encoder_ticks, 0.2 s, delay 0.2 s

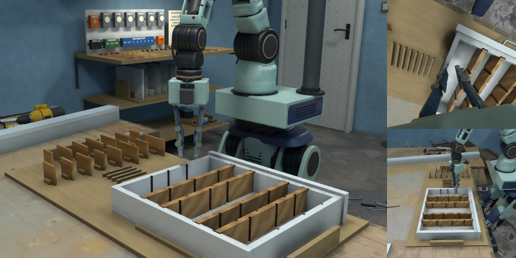R joints 2 22 14 128 -9 31 -18, 398 72 904, 1 1 -100, -60 80 0, 24. Torso joints 368. Base. Camera 1201 867 1268, -69 -67 -26, -70 72 1
2068,2293,2207,3504,1943,2396,1846,24,368,0,0,2048

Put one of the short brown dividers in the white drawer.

2324,2262,2235,3563,1932,2377,1447,24,368,0,0,2048
